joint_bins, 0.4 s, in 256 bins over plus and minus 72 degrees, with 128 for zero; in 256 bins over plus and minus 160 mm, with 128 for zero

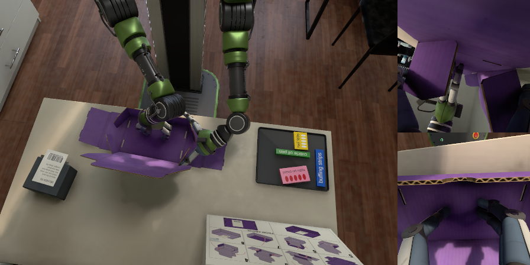R joints -37 20 56 -31 -101 -52, 474 4 19, 1 1 -100, 1 100 1, 48, tips 0 -34 145, 12 33 146, -12 31 147. L joints 11 8 58 71 -56 157, 500 96 40, -12 -87 -47, 98 -4 -17, 126, tips 0 106 125, 12 -103 129, -12 -102 129. Torso joints 757. Base. Camera 879 193 1034, -39 -3 -92, -12 99 2

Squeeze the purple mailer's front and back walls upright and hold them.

128 128 128 128 128 128 110 128 129 129 128 127 129 128 128 127 129 125 133 127 126 129 255 128 127 128 128 128 128 128 129 129 128 128 128 128
